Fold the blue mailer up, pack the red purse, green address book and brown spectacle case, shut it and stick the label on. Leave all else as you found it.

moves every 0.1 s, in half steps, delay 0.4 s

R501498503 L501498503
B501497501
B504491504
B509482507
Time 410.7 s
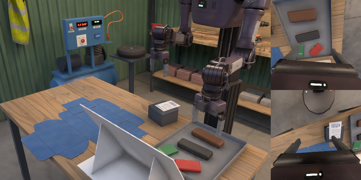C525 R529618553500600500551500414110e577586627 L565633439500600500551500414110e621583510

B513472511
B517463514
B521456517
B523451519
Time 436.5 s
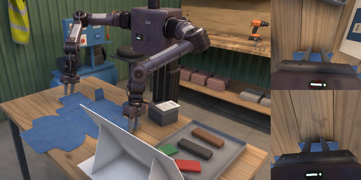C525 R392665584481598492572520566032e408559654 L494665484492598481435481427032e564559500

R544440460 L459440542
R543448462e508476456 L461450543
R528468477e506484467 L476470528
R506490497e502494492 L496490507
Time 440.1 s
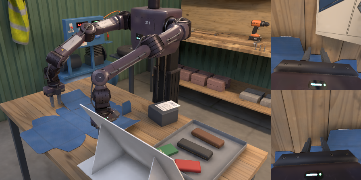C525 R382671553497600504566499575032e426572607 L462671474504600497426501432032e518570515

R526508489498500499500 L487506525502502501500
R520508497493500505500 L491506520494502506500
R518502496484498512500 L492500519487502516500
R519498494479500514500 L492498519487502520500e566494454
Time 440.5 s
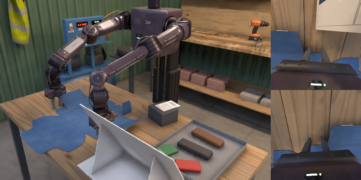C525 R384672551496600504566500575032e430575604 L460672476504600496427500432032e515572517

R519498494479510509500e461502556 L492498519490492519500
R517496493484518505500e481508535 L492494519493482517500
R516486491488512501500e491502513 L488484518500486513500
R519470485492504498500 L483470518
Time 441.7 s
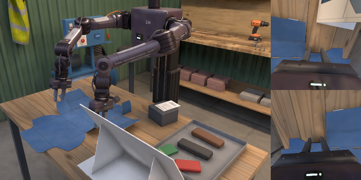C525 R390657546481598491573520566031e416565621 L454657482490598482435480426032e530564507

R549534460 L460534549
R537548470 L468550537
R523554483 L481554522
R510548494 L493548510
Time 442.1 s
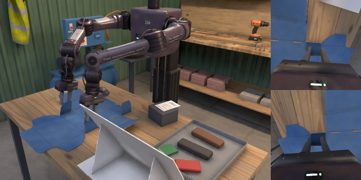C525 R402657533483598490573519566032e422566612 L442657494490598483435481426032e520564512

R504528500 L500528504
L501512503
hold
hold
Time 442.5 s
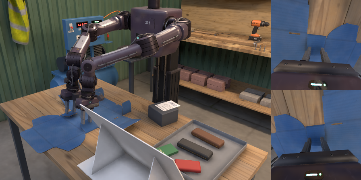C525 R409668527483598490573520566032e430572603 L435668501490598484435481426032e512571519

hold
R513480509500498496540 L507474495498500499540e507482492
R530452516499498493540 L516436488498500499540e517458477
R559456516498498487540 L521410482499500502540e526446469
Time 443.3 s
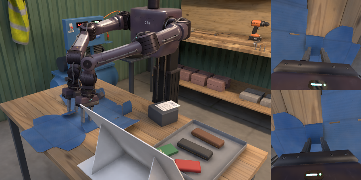C525 R413663528487599489573517566032e428571605 L437660498490598483435481426032e513568518

R598508508498496478500 L509498491503504499500
R570524508498496483500
R541542508499498490500
R518538505
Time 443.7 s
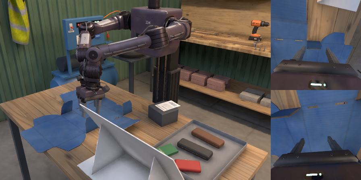C525 R437663530504599487572507570086e424571609 L445650492489599489432485429074e522561511

R505526503
R501520503
R501522503
R501524503
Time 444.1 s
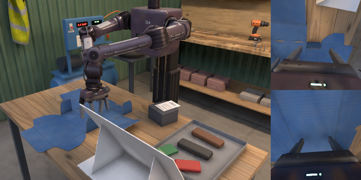C525 R450669531514598486571500571086e425577610 L445650492489599490431485429096e523560511

hold
hold
hold
L500500500
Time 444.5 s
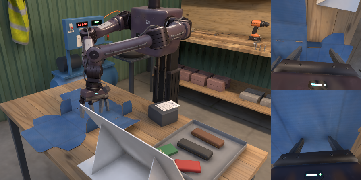C525 R450671531514598486571500571086e426579610 L445649492489599489431485429096e522560511

hold
L499500497
hold
L499500497
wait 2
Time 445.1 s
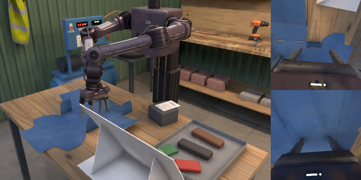C525 R450671531514598486571500571086e426579609 L445650492489599490431485429096e522561511

hold
L502528501
L502556501500502500500
L503568504500504500500
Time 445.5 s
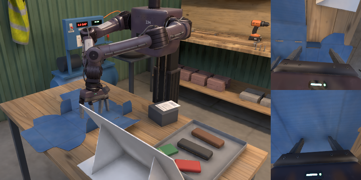C525 R450671531514598486571500571086e426579609 L444650492489599490431485429096e522561511

L503560504500504500500
L509536512
L518508517
L520486518503500499500
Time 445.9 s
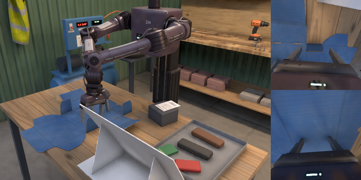C525 R450671531514598486571500571086e426579609 L445658492489599490430485430096e521564512

L520476518505500496500
L523472521507500492500
L529470527509500491500
L537470533510500490500
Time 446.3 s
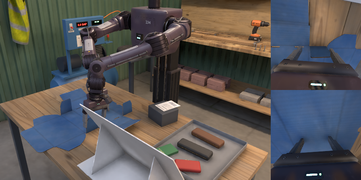C525 R450671531514598486571500571086e426579609 L447664495489599490429485431096e522568511

L543476542511502488500e508474493
L549484544511502488500e510464494
L550494545510500490500e515468494
Re505506496 L552508546e518486492
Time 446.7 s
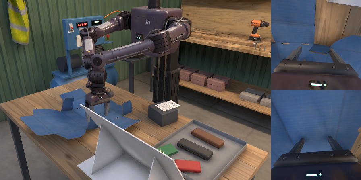C525 R450671531514598486571500571086e426579609 L451656498493600494429490430097e525565509

L550518545
L544526540506500494500
L534526530
L506510501
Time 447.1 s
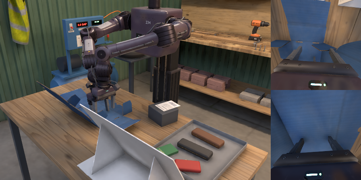C525 R450671531514598486571500571086e426579609 L460652507497600498428497430096e530557507

L478494474
L462492461
L458498459
L459506458
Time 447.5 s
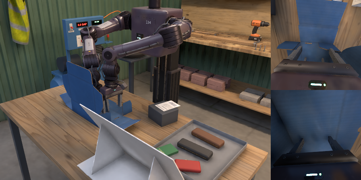C525 R450671531514598486571500571086e426578609 L467654514498600499428498431095e536558505

L462504461
L477478476
L497446496e493456508
L530454528e528452490
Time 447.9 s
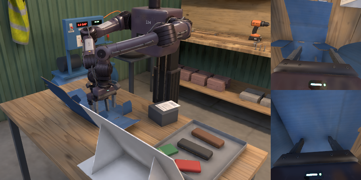C525 R450671531514598486571500571086e426578609 L459651506499600500428499430096e530557507

L559484555e554476477
L571502566e559492475
L571504566
L570508568
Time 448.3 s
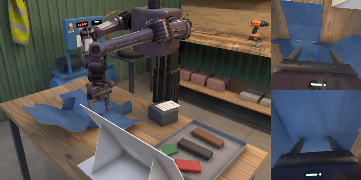C525 R450671531514598486571500571086e426578609 L455645503500600500428500430096e524553510

L569512569
L569516569
L566518563e529508493
L541512538
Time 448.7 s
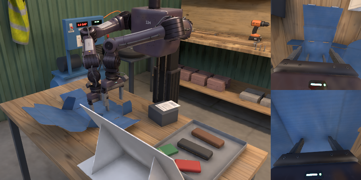C525 R450671531514598486571500571086e426578609 L471645517499600500428500430096e538550505

L512504511
hold
L498500499
hold
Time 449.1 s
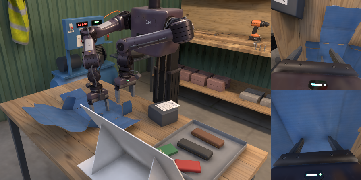C525 R450671531514598486571500571086e426578609 L486648531500600500428500430096e547552502

hold
L499528502
L497558501
L497568501
L496560500
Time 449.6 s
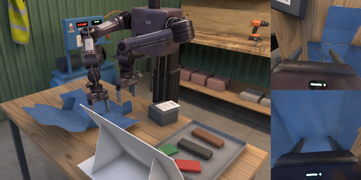C525 R450671531514598486571500571086e426578609 L486648532500600501428500430096e547552502

L490536493
L483510484499500502500
L481486481494498506500
L477472479489498512500
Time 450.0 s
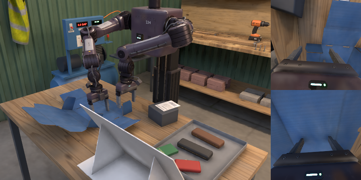C525 R450671531514598486571500571086e426578609 L486658532500600501428501430096e545557502

L476464478484500517500e513476498
R503524504500498500500 L471462473482500517500e510476499
L466460466480498521500e512478499
L460462460478498524500e513478500
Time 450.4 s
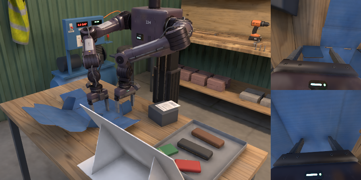C525 R450671531514598486571500571086e426578609 L483662530499600500428499430097e543559502

L454470455479500523500e506486501
L450484450483500518500
L451500451489498512500
L456514456
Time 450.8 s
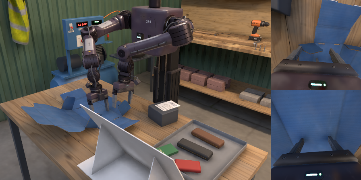C525 R450671531514598486571500571085e427578608 L479653526488599488429483431097e546554502

L462522461
L469524469
L483520482496500503500
hold
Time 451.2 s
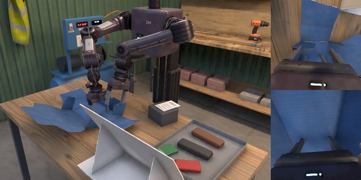C525 R450671531514598486571500571085e427579609 L469648516477595478432468434095e546552502

hold
L495514493
R502516505 L497514496
R491478509503500504500 L497514496
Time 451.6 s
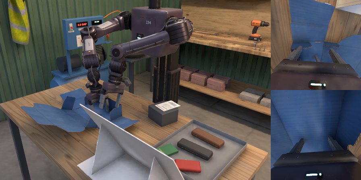C525 R450671531514598486571500571085e427579608 L464650511478595479432470434097e542554503

R479434514508504507500 L497514496
R467402514507504508500e486434501
R461402522509504509500e488410498
R443418533512502511500e491402504
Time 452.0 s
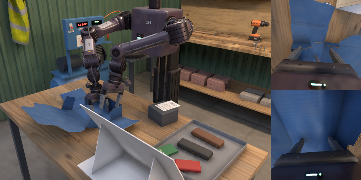C525 R450671531514598486571500571085e427579609 L464650512478595479432470434096e542554503

R429434543512502511500e493408512
R415452540511500508500e498428512
R403470527511500506500
R398490508509500500500
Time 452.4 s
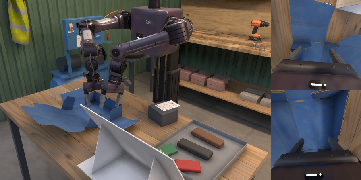C525 R444654534508599491573500568086e423565610 L464650511478595479432469434096e542554503

R398502495505500496500
R409520492504500497500
R426538494503500499500
R459562496
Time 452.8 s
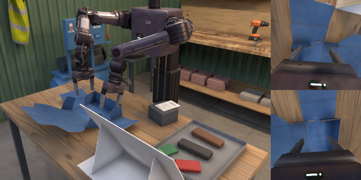C525 R425642542501600500573499568086e422550612 L464650512477595479432469434095e543554503

R490572501500500500500
R518544517
R532504533
R538486539
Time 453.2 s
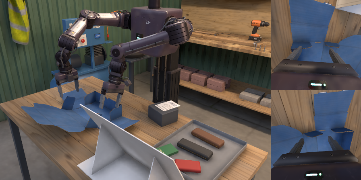C525 R405646541504600503573495568086e427555606 L464650511478595479432469434096e543554503

R543490542e471478541
R546498541
R546506541
R542516541
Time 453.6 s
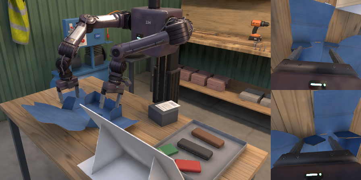C525 R407655544503600503573496568086e424559609 L464650511478595479432469434096e543554503

R537524536501500498500
R529532530499500502500
R521534520499500502500
R511528513
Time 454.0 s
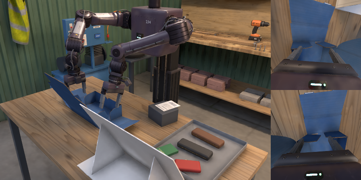C525 R416652552502600502574497568086e417555619 L464650512477595478432469434095e542553503

R512528511504498497500
hold
hold
hold
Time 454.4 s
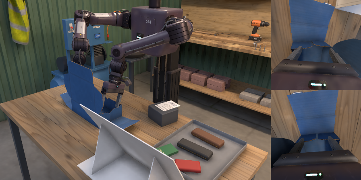C525 R421654556499600498574502567085e414555625 L464650512477595478432469434095e542553503

R510528510504500500479 L497514496494500506470
hold
hold
hold
hold
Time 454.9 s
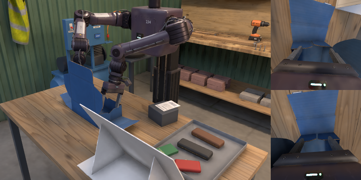C525 R421654556500600498574501568085e414556625 L464650512478595479432469434095e542553503

R497526501500500500500
hold
hold
L498494492496504503500
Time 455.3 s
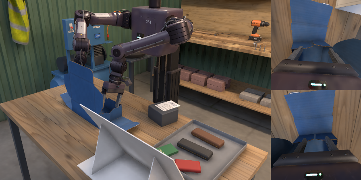C525 R422654558500600500574500568065e415556625 L464650512477595478432468434084e543554503

L504468484493512501500
R498526504 L518464471490526497500
L534484457487544491500
L545504447484556487500e550484495
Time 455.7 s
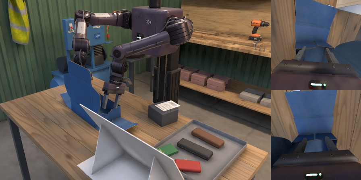C525 R422655558501600500574499568065e415556625 L464651512477595478432468434066e543554503

L545512442483560484500
L542514443483562484500
L544514444483560484500e556510496
L544512444483560486500e554518497
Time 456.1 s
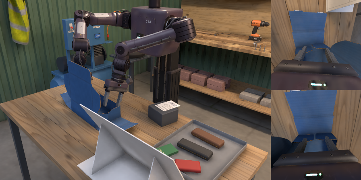C525 R422655558501600500574499568065e414556625 L468646505475594477419467452065e550550502

L544514444483560486500e553524499
L542514443483560484500e549520502
L544514444483562484500e544520503
L542514443482560483500e537516504
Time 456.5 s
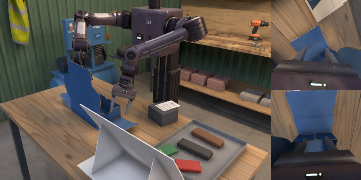C525 R422655558501600500574499568065e414556625 L478649493475594476404474497065e561550501

L542520448481558481500e528518504
L531536460478548477500e496516498
L513562480471528469500
L498560499474514472500
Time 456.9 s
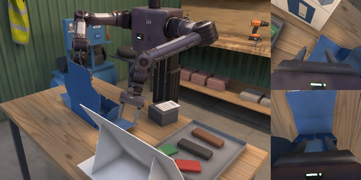C525 R422655558501600500574499568065e414556625 L489652480475594476411487544065e573554501

L487530511487504486500
L487506516
L487500516
L480490524507502508500
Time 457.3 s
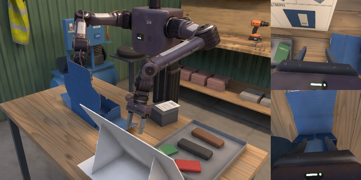C525 R422655558501600500574499568065e414556625 L496660471483593468431512571065e571557501

L470472534521502520500
L461458543529500527500
L456454549527500526500
L451458553524502522500
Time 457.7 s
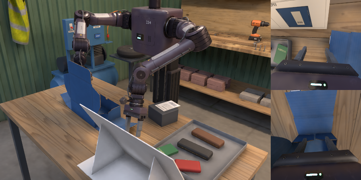C525 R422655558501600500574499568064e414556625 L494664473488592463433520571065e564559500

L444464558522502519500
L439474563522500519500
L437484566524500520500e488506498
L437494566524500520500e479506498
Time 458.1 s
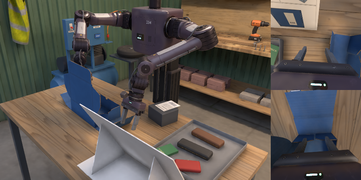C525 R422655558501600500574499568065e414556625 L487656480473594478431497573065e572558501

L437502566523500517500
L441510563517500511500
L444514558
L450518550
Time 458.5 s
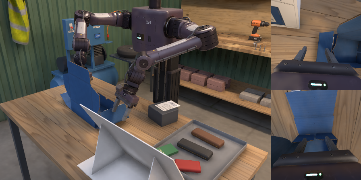C525 R422654557500600499574500568066e414556625 L475650493459591494434475571065e572558501

L457518545496500498500
L468520535491500495500
L481524519483500489500
L493530510480500482500
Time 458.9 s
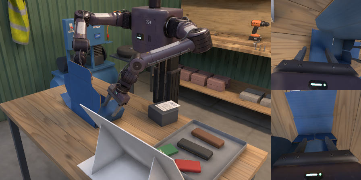C525 R422655558501600500574499568064e414556625 L463652507452587505437461567065e565561500

L493534508478500481500e431496510
L499534502478500481500
L507530492482500483500
L517526482485500485500
